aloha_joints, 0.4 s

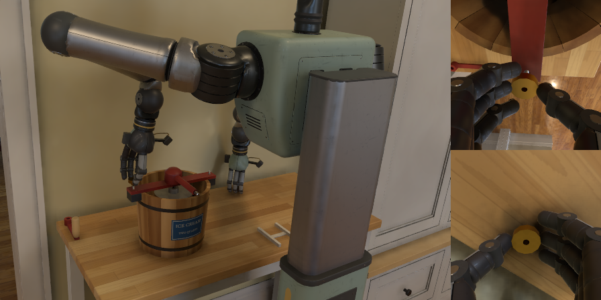R joints 75 19 -124 54 -49 9 -2, 603 -231 18, 1 0 -100, -71 70 0, 27, tips 0 -23 145, 23 21 146, 0 22 147, -23 20 146. L joints 109 52 -125 134 -77 -11 165, 382 299 249, 5 18 -98, -100 7 -4, 25, tips 0 20 145, 23 -14 145, 0 -22 147, -23 -13 145. Torso joints 852. Base. Camera -790 783 806, 78 -53 -35, -54 -84 6
[1.898, 0.913, -2.182, 2.341, -1.346, -0.185, 2.875, 0.20, 0.000, 0.020, 0.145, 0.023, -0.014, 0.145, 0.000, -0.022, 0.147, -0.023, -0.013, 0.145, 1.314, 0.336, -2.171, 0.949, -0.854, 0.160, -0.040, 0.21, 0.000, -0.023, 0.145, 0.023, 0.021, 0.146, 0.000, 0.022, 0.147, -0.023, 0.020, 0.146, 0.852, 0.000, 0.000, 0.000]

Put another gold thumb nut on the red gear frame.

[1.876, 0.909, -2.187, 2.328, -1.332, -0.208, 2.867, 0.08, 0.000, 0.013, 0.143, 0.023, -0.013, 0.145, 0.000, -0.012, 0.144, -0.023, -0.012, 0.145, 1.312, 0.335, -2.171, 0.947, -0.852, 0.162, -0.041, 0.06, 0.000, 0.000, 0.135, 0.023, 0.009, 0.142, 0.000, 0.004, 0.141, -0.023, 0.007, 0.143, 0.852, 0.000, 0.000, 0.000]
